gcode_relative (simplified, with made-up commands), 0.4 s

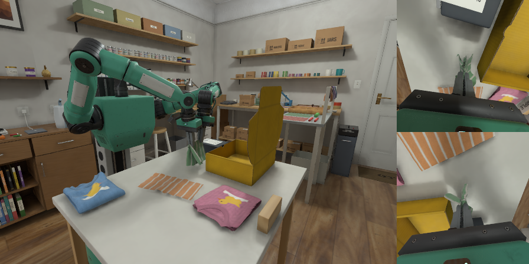R 556 39 135, -2 18 -98, -100 -6 0, 3. L 548 115 134, 0 -19 -98, 100 4 -1, 3. Base. Camera 1094 -590 401, -60 76 -25, 78 62 0

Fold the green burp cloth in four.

T1 G91 G1 X-0.4 Y0.0 Z0.3 A0.0 B0.0 C0.0 S0.1
T2 G91 G1 X-0.4 Y0.0 Z0.2 A0.0 B0.0 C0.0 S1.1
